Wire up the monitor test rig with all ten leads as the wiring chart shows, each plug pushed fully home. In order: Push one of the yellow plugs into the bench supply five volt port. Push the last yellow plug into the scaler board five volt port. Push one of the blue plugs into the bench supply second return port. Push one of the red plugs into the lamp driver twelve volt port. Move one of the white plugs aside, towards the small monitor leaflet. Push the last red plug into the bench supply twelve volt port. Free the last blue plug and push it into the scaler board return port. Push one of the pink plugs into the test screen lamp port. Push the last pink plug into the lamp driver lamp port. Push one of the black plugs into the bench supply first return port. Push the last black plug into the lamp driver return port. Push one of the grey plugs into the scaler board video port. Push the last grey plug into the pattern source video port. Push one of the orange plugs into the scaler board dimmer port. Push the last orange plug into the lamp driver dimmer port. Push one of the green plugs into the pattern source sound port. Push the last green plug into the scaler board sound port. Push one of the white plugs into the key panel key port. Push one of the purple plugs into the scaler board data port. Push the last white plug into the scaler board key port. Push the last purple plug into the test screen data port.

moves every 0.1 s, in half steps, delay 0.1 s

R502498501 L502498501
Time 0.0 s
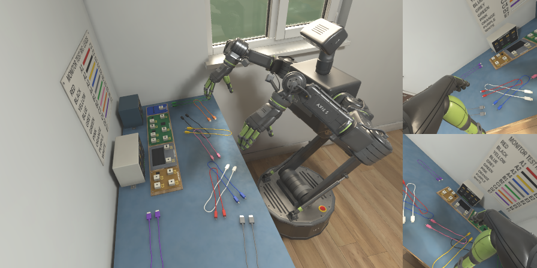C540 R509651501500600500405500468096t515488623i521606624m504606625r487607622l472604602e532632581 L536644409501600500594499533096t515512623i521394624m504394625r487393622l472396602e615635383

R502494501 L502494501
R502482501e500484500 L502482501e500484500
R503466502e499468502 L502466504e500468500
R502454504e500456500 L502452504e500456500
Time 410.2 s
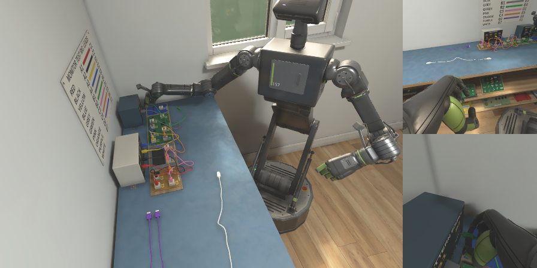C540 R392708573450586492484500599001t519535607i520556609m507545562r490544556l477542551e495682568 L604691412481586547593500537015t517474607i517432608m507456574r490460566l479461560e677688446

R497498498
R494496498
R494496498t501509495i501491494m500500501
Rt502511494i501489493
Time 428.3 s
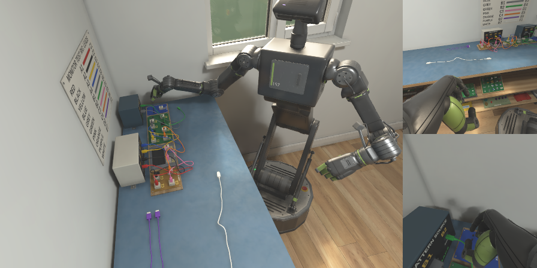C540 R406696575440579488481500598009t518530606i518564608m507544574r490540566l479539560e508688578 L604691412481586547593500537015t517474607i517432608m507456574r490460566l479461560e677688446

R613466492509464477500e561502548
R611474471509458474500e552498541
R602484450505454472500e540496531
R595492432504448471500e527494521
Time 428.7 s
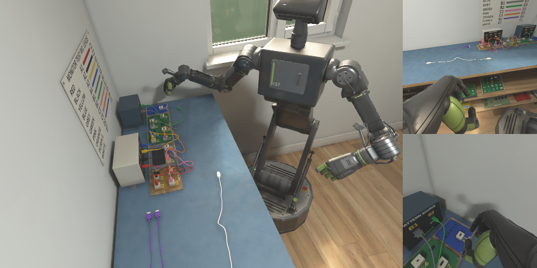C540 R431689574457588481457499590009t518530606i518564608m507544574r490540566l479539560e521689589 L605691412481586547593500537015t517474607i517432608m507456574r490460566l479461560e677688446

R589496423499444470500e520496514
R587500422494440471500e514488522
R583500421490438473500e514468542
R580500425486438475500e513454554
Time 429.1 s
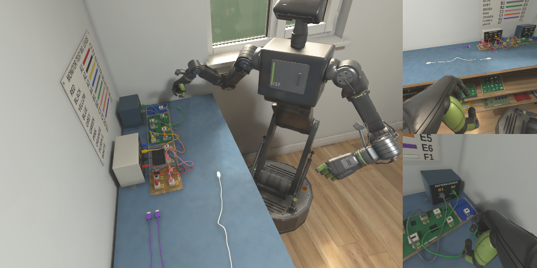C540 R454689556489594468423513562009t518530606i518564608m507544574r490540566l479539560e527686596 L605691412481586547593500537015t517474607i517432608m507456574r490460566l479461560e677688446

R579500426480438476500e515448555
R579502426475440477500e517464539
R578502425469442478500e521492512
R578502425465444480500
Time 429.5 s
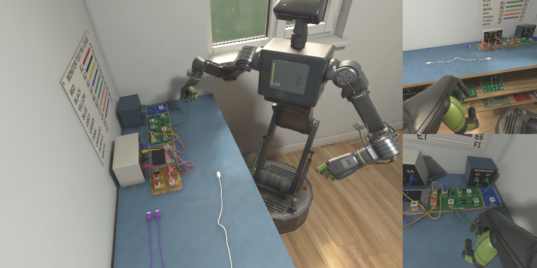C540 R470690542518589459408530526009t518530606i518564608m507544574r490540566l479539560e530679603 L605691412481586547593500537015t517474607i517432608m507456574r490460566l479461560e677688446

R578504425461446482500
R579506423458448483500
R580506422453452484500
R583504421449456486500
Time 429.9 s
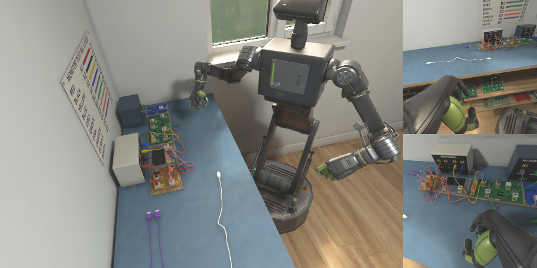C540 R488690526547573450412543479009t518530606i518564608m507544574r490540566l479539560e536683601 L605691412481586547593500537015t517474607i517432608m507456574r490460566l479461560e677688446

R585506418446460486500
R588506418445464488500
R589506416445470488500
R590504414446474489500e553516477
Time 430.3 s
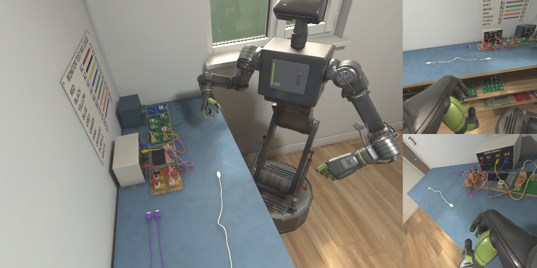C540 R510691507571544445431532436009t518530606i518564608m507544574r490540566l479539560e550695589 L605691412481586547593500537015t517474607i517432608m507456574r490460566l479461560e677688446

R590504414450480491500e532492510
R591506417454486492500e520488514
R588506420460490491500e514498500
R584504423466494493500e510506490
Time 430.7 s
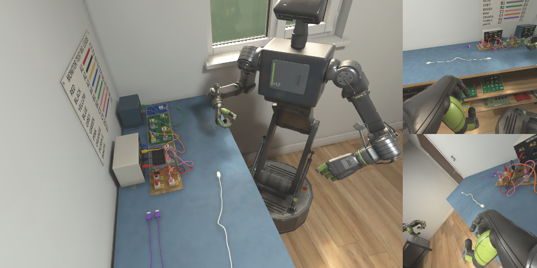C540 R529691489581519445443511419009t518530606i518564608m507544574r490540566l479539560e555694590 L605691412481586547593500537015t517474607i517432608m507456574r490460566l479461560e677688446

R575502433476496495500e505508486
R560502447487498498500e499508487
R535500468e497504493
hold
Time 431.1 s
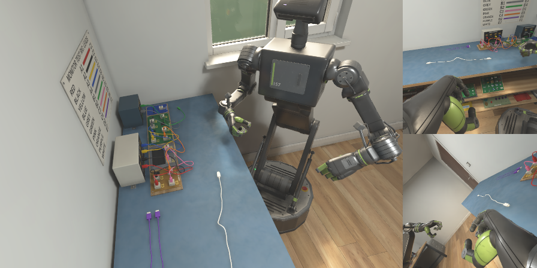C540 R543691477584509446446500416009t518530606i518564608m507544574r490540566l479539560e555695588 L605691412481586547593500537015t517474607i517432608m507456574r490460566l479461560e677688446

hold
R497500500
hold
hold
R497502500
